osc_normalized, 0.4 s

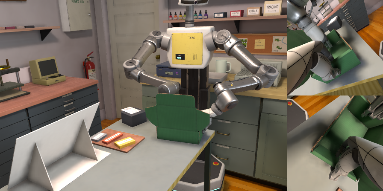R 606 -5 37, 5 -60 -80, -4 80 -60, 17, tips 16 28 123, 18 76 121, 7 47 77, -11 44 68. L 591 205 46, 1 -14 -99, -4 99 -14, 0, tips 16 -35 133, 18 -54 135, 7 -49 68, -11 -47 60. Base. Camera 1818 475 637, -86 -42 -30, -42 91 -5

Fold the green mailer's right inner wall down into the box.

[0.002, -0.011, 0.002, -0.196, -0.012, -0.001, 0.97, 0.000, 0.000, 0.000, 0.000, 0.006, 0.004, 0.000, 0.000, 0.000, 0.000, 0.000, 0.000, 0.000, 0.000, 0.000, 0.000, 0.000, 0.000, 1.00, 0.000, 0.000, 0.000, 0.000, 0.000, 0.000, 0.000, 0.000, 0.000, 0.000, 0.000, 0.000, 0.000, 0.000, 0.000]
